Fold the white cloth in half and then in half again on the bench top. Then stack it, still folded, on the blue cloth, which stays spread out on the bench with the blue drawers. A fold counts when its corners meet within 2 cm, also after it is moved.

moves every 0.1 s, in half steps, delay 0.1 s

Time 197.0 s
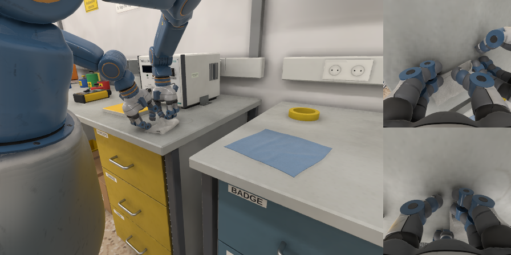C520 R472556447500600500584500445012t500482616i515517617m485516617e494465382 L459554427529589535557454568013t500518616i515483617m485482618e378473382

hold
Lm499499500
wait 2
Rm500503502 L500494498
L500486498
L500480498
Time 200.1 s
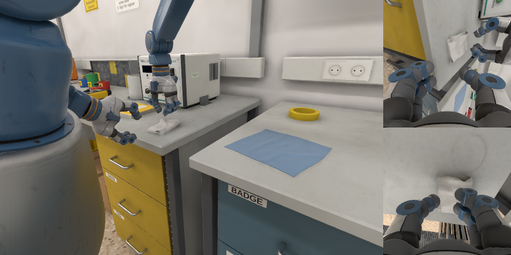C520 R473545427497600503585504447022t500477616i515521617m485522617e506445371 L453548396552558563537418545040t500532616i515470617m485470617e356485379

R496520426
R499532444500500502500
R500538470500500502500
R499534488500498502500
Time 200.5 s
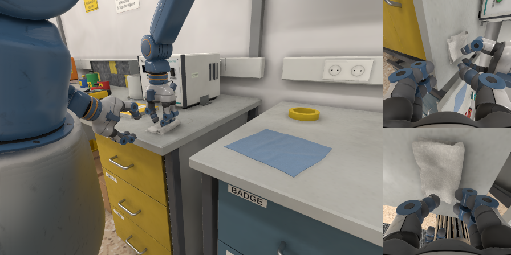C520 R473551414495600503585506447022t500477616i515521617m485522617e508443368 L453548396552558562537418545040t500532616i515470617m485470617e356485379

R500520496
hold
hold
hold
R498502502502502504500
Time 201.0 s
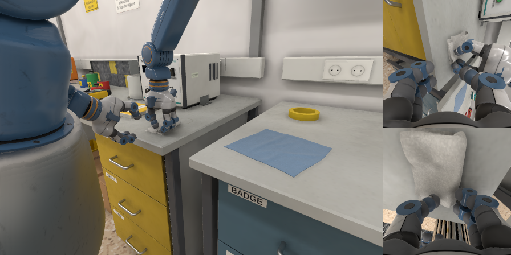C520 R473554414495600503585506448022t500477616i515521617m485522617e508445369 L453548396552558563537418545040t500532616i515470617m485470617e356485379

R496504502504502508500
R498508500502502502500
R498508500498500496500
R498504500
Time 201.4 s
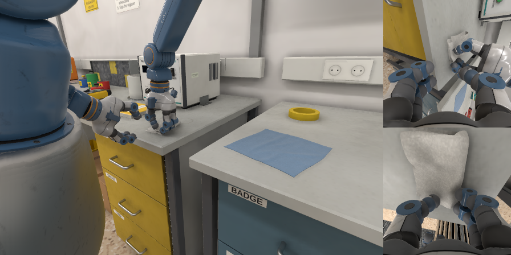C520 R472555414493600505584509447022t500477616i515521617m485522617e509446369 L454548396552558563537418545040t500532616i515470617m485470617e356485379

R500502500
hold
hold
R498502500t500497500i500504501m500504501
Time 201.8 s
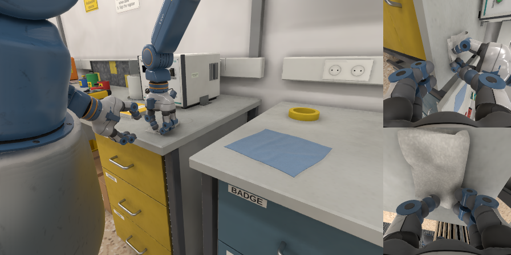C520 R472555414494600504584507447022t500477616i515521617m485521617e508446369 L453548396552558563537418545040t500532616i515470617m485470617e356485379

R496502502t500495500i500506501m500506501
R494502502t500494500i500507501m500507501
R494502502t500494500i500507501
Rm500505500
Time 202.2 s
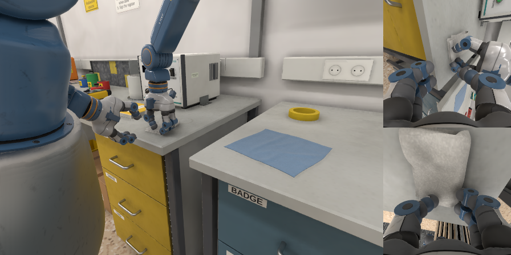C520 R471555415494600504584507447029t500473616i515525617m485525617e508446370 L453548396552558563537418545040t500532616i515470617m485470617e356485379

Rt500499500i500505500m499504500
Rt500501500m499504500
Ri500499500m500499500
Rt500505498i500496499m500496499
R500502500496500496500t500507497i500493498m500493498
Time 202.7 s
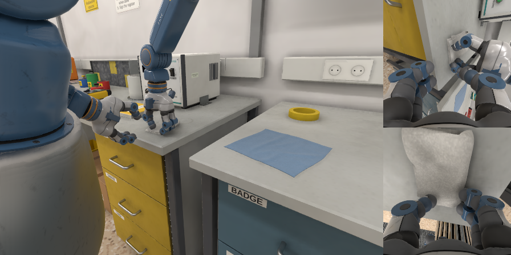C520 R471555415494600504585507447033t500472616i515527617m485527617e508446370 L453548396552558562537418545040t500532616i515470617m485470617e356485379

R496504504491500487500
R494502504487500479500i500495499m500495499
R496496502485500475500t500502500
R498494500484500473500t500499501i500499500m500499500
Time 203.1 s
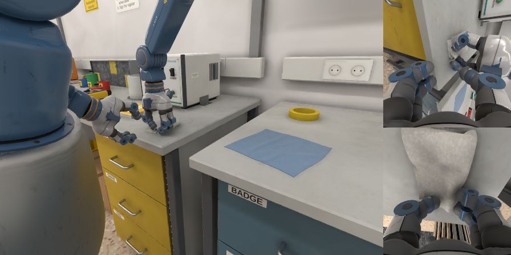C520 R470556415505600497585494447021t500478613i515521615m485521615e501447375 L453548396552558563537418545040t500532616i515470617m485470617e356485379

R498494500482500473500t500498502i500501501m500501501
R496494502485500475500t500501500i500499500m500499500
R494496504489500481500t500502500i500498500m500498500
R494498504493500488500t500503499i500497499m500497499
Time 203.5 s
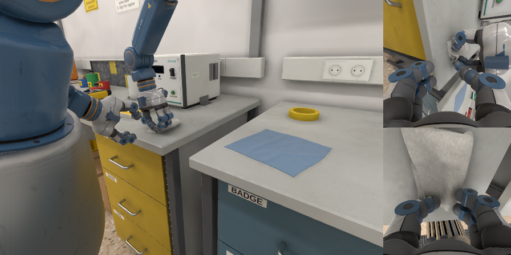C520 R469554416523596486582473449020t500478614i515521616m485521616e491450380 L453548396552558563537418545040t500532616i515470617m485470617e356485379

R494500504495500490500i500497499m500497499
R494502502498500496500
R496504502504500508500t500502500i500498500m500498500
R500504500511500517500
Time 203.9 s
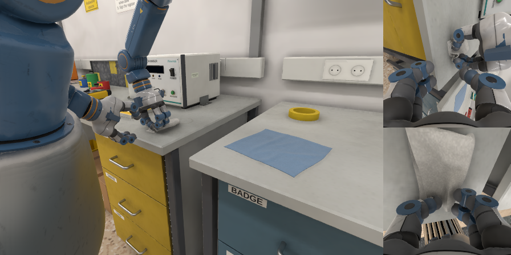C520 R468555417527595483580467450015t500481613i515518615m485518615e490451381 L453548396552558562537418545040t500532616i515470617m485470617e356485379

R504504498515500523500i500498500
R504504498518500527500t500501500m500498500
R502506498518500531500i500498500
R500506498518500529500
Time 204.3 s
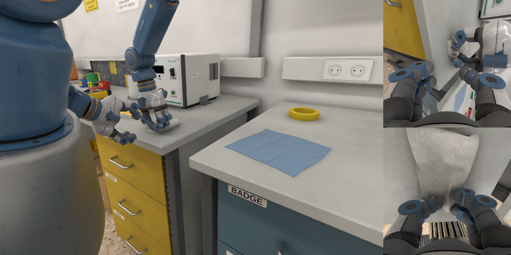C520 R468556417510599494584488447011t500483612i515517615m485517615e500448376 L453548396552558562537418545040t500532616i515470617m485470617e356485379

R502504498516500527500t500501500m500498499
R502504500513500519500i500499500
R500504500506500508500i500499500
Rm500499500
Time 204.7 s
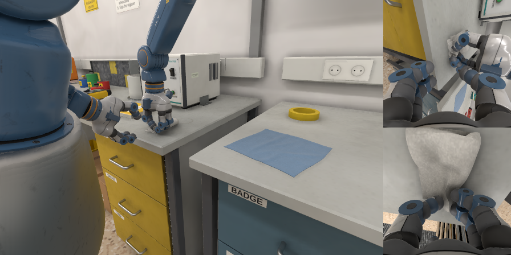C520 R469556416493600505584508447008t500484612i515514614m485515614e506447371 L454548396552558563537418545040t500532616i515470617m485470617e356485379

hold
hold
R506500496
R510500493500500502500t500497501i500505502m500504501
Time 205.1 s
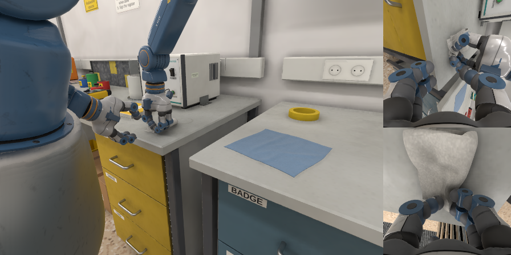C520 R469556416493600505584508447008t500484613i515513614m485514615e507447371 L453548396552558563537418545040t500532616i515470617m485470617e356485379

R510500493t500490503i500512503m500511503
R508500494t500486503i500515503m500515503
R504500496t500486503i500515503
R504502496t500488502i500515503m500510501
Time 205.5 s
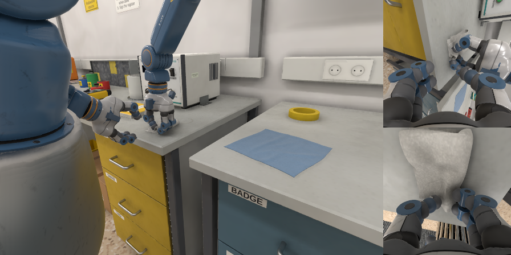C520 R471556415492600505584509447024t500475615i515521615m485522616e508446369 L453548396552558563537418545040t500532616i515470617m485470617e356485379

R506504496t500494501i500513502m500508501
Rt500498500i500512502m500507501
Rt500501500i500511502m500506501
R502506496
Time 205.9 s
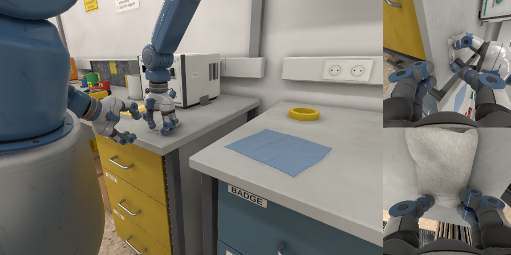C520 R471555415492600505584509447039t500468616i515529616m485529617e508446369 L453548396552558563537418545040t500532616i515470617m485470617e356485379

Ri500507502m500503501
Rt500503499i500500501m500498500
R502506498498500500500t500506498i500497500m500495499 L498500500
R502508496498496498500t500507497i500495499m500494498 L488498505
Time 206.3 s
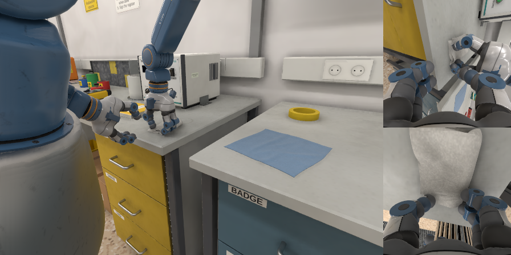C520 R472555415493600504584508447036t500470615i515529616m485529617e508446369 L453548396552558563537418545040t500532616i515470617m485470617e356485379

R498506496496490498500t500505498i500497500m500495499 L473496512
R496506492498480498500t500502500m500498500 L461496516
R497504490500474500500t500499501i500501502 L455496517
R499502486500468500500m500501501 L447492521502500500500
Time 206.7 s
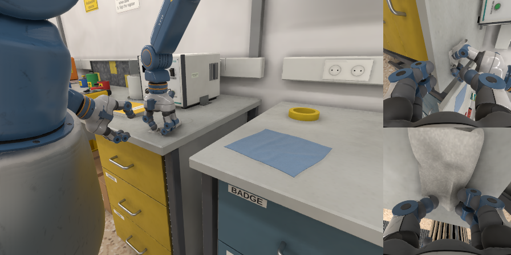C520 R471556413494600503591507459028t500475614i516525615m485525616e508446369 L446547399552558563537418545040t500532616i515470617m485470617e348483377

R499504484498466500500 L443492523
R499504482498464500500t500499501 L442494525
R501504482498464502500t500499501 L444494525
R501504482500462502500 L453494521
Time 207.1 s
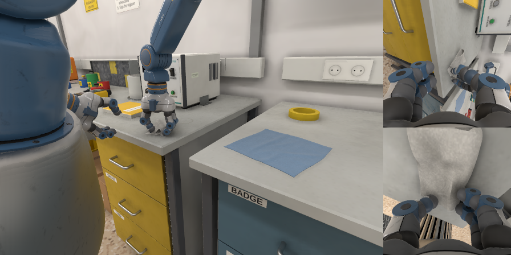C520 R471556410494600501598506483030t500473615i516525616m485526617e510447368 L433546404552557563537418544040t500532616i515470617m485470617e336478373

R501504482500462500500 L459494516
R503504482498464500500 L465496512
R503504484498466500500 L473496512
R503506488498478500500 L486498507
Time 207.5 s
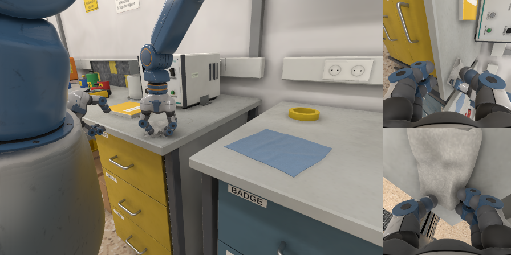C520 R472556407494600499599506510030t500473615i516525616m485526617e512447367 L425545407553557563537418544040t500532616i515470617m485470617e330475370

hold
Ri499503501
Rt500499500
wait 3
L502500500
hold
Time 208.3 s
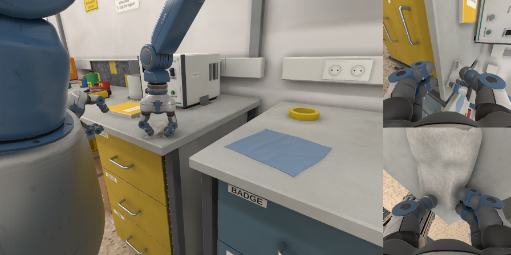C520 R472556407494600499599506514031t500473615i516525616m485526617e512447366 L425545408552557563537418544040t500532616i515470617m485470617e330475369

hold
hold
R502504494500490500500
R503504488500480500500
R505504486498472500500
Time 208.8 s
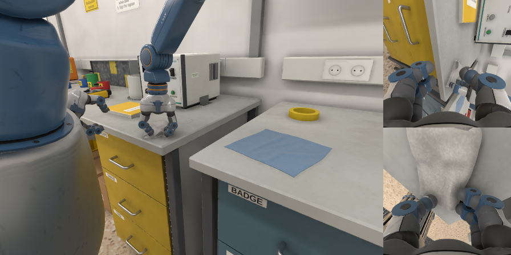C520 R472556406494600499598506519031t500472615i516526616m485526617e513447366 L425545408552557563537418544040t500532616i515470617m485470617e330475369

R507504484498466500500
R507504482498464500500
R507504482498464500500
R507504484498464500500
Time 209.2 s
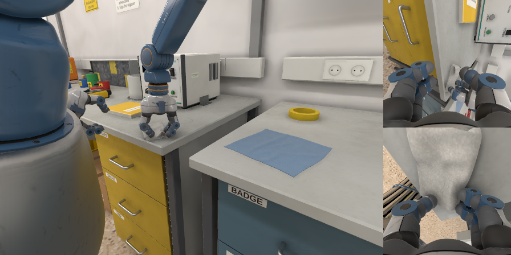C520 R473556403494600497590506542031t500472615i516526616m485526617e514447364 L425545408552557563537418544040t500532616i515470617m485470617e330475369

R509504484498462500500
R509504482498462500500
R509504482500464500500
R511506487500466500500
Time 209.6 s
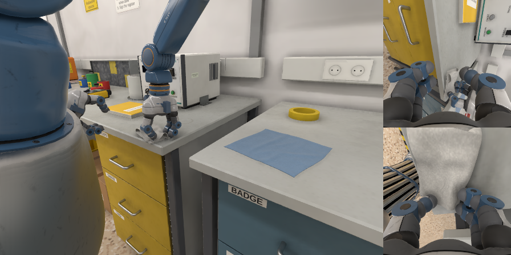C520 R475556400495600496575506565031t500472615i516526616m485526617e516446363 L425545408552557563537418544040t500532616i515470617m485470617e330475369

R509504486498468500500
R507504486498474500500t500499501m499502501
R503506488498480500500t500496501i499504502m499504501
R499504490t500495501i499505502m499505501e504506498
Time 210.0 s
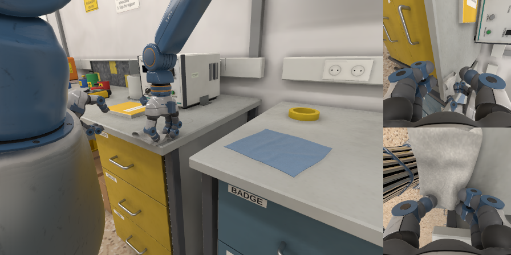C520 R477556398496600495560506580032t500472616i516526616m485526617e517446362 L425545408552557563537418544040t500532616i515470617m485470617e330475369

R497506490t500495500i499506501m500506500e504508500
R495506490t500495500i499506501m500505500
R495506490m500505501
R496506492t500498500i499505502
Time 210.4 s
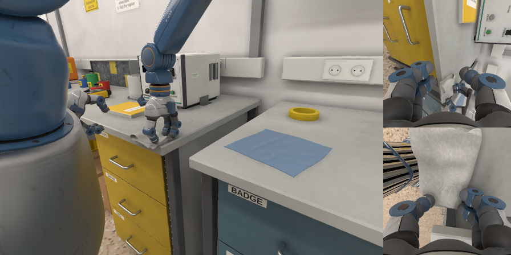C520 R476556396496600495558506581041t500467616i516530616m485531617e517446361 L425545408552557563537418544040t500532616i515470617m485470617e330475369

Rt500501500
Rt500501500i499504502
Rt500502500i499501501m500499500
Rt500504499i500498500m500496499
R498508498498502500500t500505499i500497500m500495499
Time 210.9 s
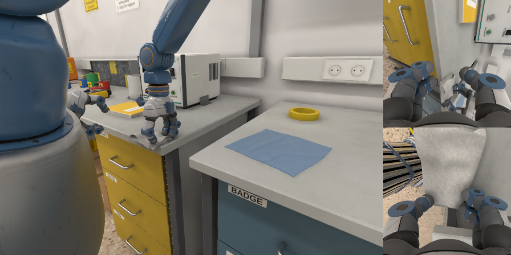C520 R475555395497600495558506582042t500467616i516531617m485532617e517446361 L425545408552557563537418544040t500532616i515470617m485470617e330475369

R496508496498506500500t500504499m500496499
R492506494498508500500t500502500m500498500
R492504492496508500500
R494502494496508500500
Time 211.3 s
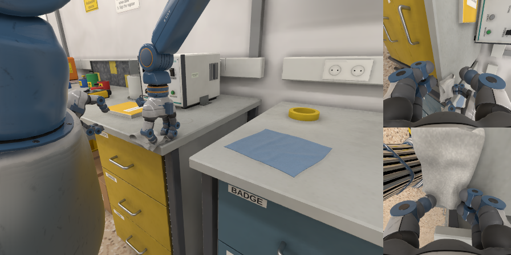C520 R474556395496600496561506579034t500471615i516528616m485528616e517446362 L425545408552557563537418544040t500532616i515470617m485470617e330475369

R496500496498504500500t500499500
R498496498
R500488498t500496501i499505502m500503501
R500482500
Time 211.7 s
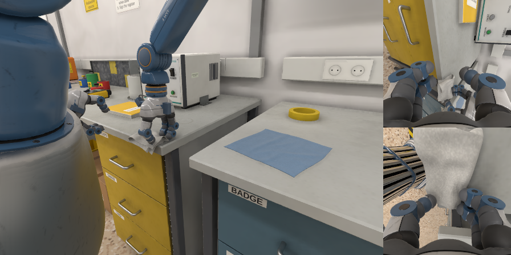C520 R474555394496600495563506577035t500470615i516528616m485528617e516445362 L425545408552557563537418544040t500532616i515470617m485470617e330475369

R500486500i500503501
Ri500501500
Rt500499500
hold
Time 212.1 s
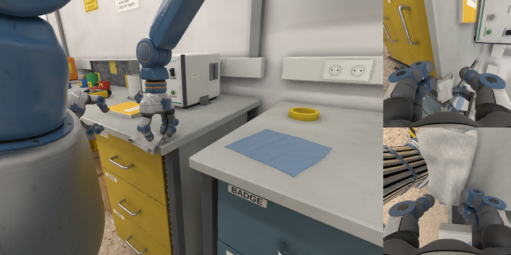C520 R474553394496600495563506577041t500467616i515531618m485531618e516444361 L425545408552557563537418544040t500532616i515470617m485470617e330475369

R498492498508498494500t500494500i500506500m500506500
R494484496519496487500t500489500i500511500m500512500
R486486493523494481500t500486500i500515500m500515500
R481494489525492481500
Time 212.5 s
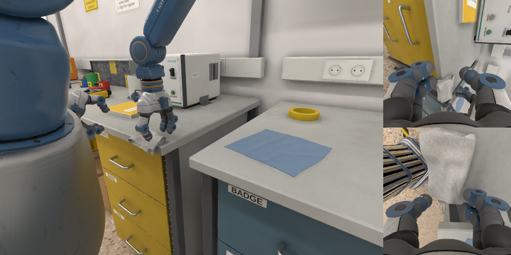C520 R472551394505600506561493579057t500459616i515539618m485539618e512439362 L425545408552557563537418544040t500532616i515470617m485470617e330475369

R477502487525492481500
R475506487525492481500
R475510487527490482500
R475512489527490482500
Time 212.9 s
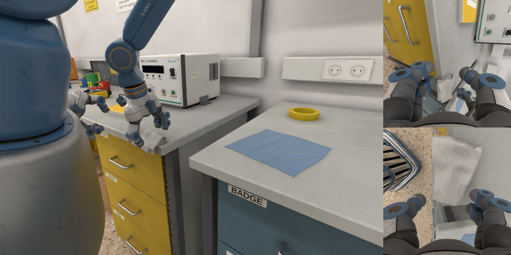C520 R467552391517595526552469579071t500453616i515546617m485546618e507442368 L425545408552557563537418544040t500532616i515470617m485470617e330475369

R476516493527492482500
R480518495529492484500e474566543
R484516495529492484500e474570539
R488516495527494484500e468572536
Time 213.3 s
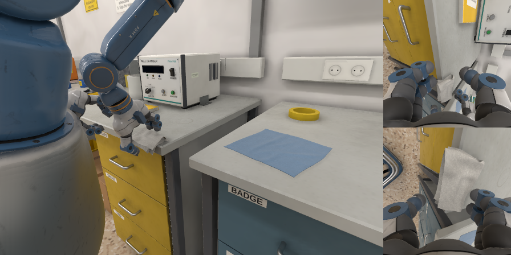C520 R463556389527585546542447573071t500453616i515547617m485546618e502455377 L425545408552557563537418544040t500532616i515470617m485470617e330475369

R492516498527494484500
R494516498529494484500
R496516500529496484500
R500514502529500486500
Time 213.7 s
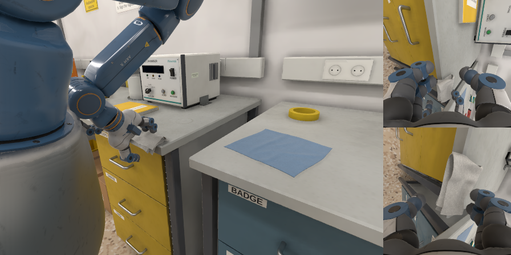C520 R461559389534569564532428561071t500453616i515547617m485546618e493470383 L425545408552557563537418544040t500532616i515470617m485470617e330475369

R506512504527500486500
R508508508523500487500
R513504515514500493500
R517502521
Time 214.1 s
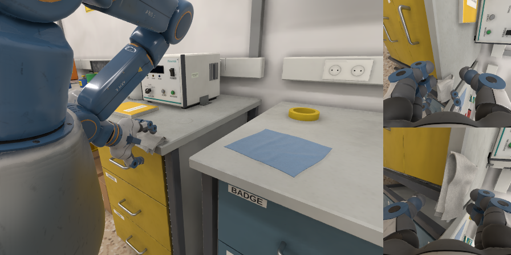C520 R463561391539555574526417549071t500453616i515547617m485546618e487479385 L425545408552557563537418544040t500532616i515470617m485470617e330475369

R517500521
R515498517
R509496511
R506494506
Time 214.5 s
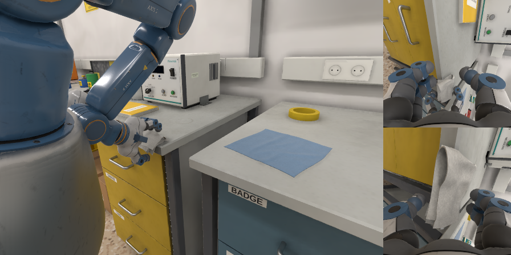C520 R466561395539555574526416548071t500453616i515547617m485546618e489476385 L425545408552557563537418544040t500532616i515470617m485470617e330475369

R502494502
hold
hold
R500496498500502498500t500501500i500499500m500499500
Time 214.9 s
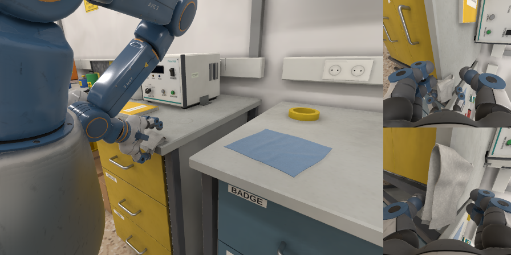C520 R466560395539555574526416548071t500453616i515547617m485546618e490475385 L425545408552557563537418544040t500532616i515470617m485470617e330475369

R500494498
R498492498t500504500i500496500m500496500
R498492496t500504500i500495500m500495500
R498492496t500505500i500495500
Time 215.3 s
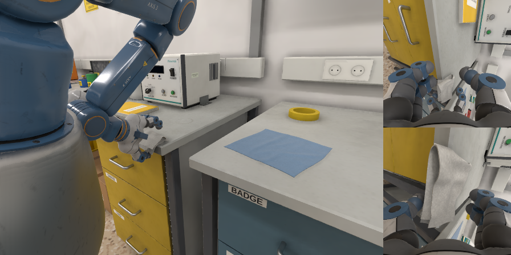C520 R466559395540555574526416548067t500455616i515544617m485544618e489474385 L425545408552557563537418544040t500532616i515470617m485470617e330475369

R496492496t500505500i500495500m500495500
R496492494t500505500i500495500m500495500e504502498
R498494494t500505500i500495500m500495500
R498494496t500505500i500495500m500495500
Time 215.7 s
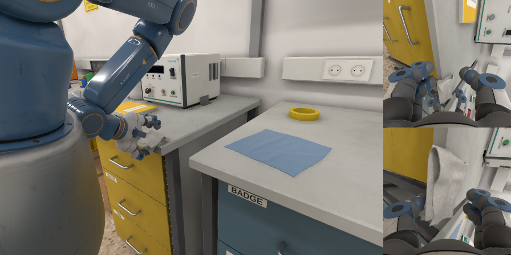C520 R465558394540555574526416548057t500460616i515539618m485539618e490474385 L425545408552557563537418544040t500532616i515470617m485470617e330475369

R498494496t500506500i500495500m500494500
R498494496i500495500m500494500
R498494496t500506500i500495500m500494500
Ri500495500m500495500
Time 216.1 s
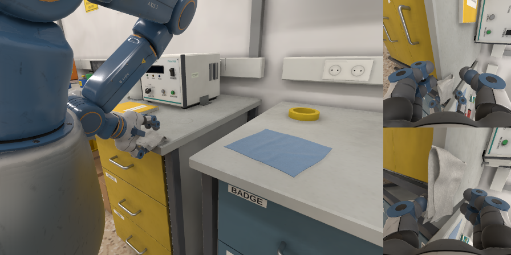C520 R465556393540555574526416548046t500466616i515534618m485533618e489474385 L425545408552557563537418544040t500532616i515470617m485470617e330475369

R498496498t500502499i500499499m500498499
Rt500505499i500496499m500496499
Rt500503500i500495500m500497500
R500500498t500503500i500498500m500498500
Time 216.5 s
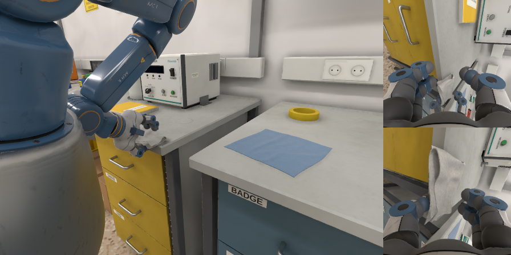C520 R465556393540554574526416548038t500470616i515531617m485529617e489473385 L425545408552557563537418544040t500532616i515470617m485470617e330475369

Rt500505498i500496499m500496499
Rt500501500i500500501m499500500
Rt500503499i500498499m500498499
Rt500498501i500499501m500500501
Ri500499500
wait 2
Rt500502500i500497500m500497500
R500498498502498500500i500499499m500498499
